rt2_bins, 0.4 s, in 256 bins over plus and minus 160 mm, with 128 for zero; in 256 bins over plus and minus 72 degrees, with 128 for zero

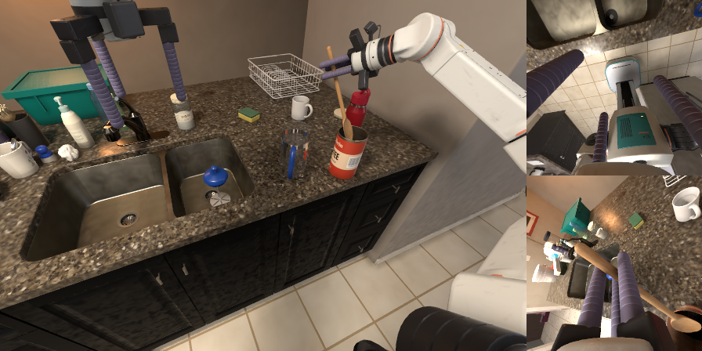R 705 -478 1244, 80 41 -44, 47 -88 2, 20. L 544 14 1303, 0 0 -100, 0 -100 0, 116. Camera 132 -36 1467, 68 -28 -68, -39 -92 0

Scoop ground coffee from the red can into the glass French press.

0 95 108 100 142 106 126 255 128 128 128 128 128 128 0
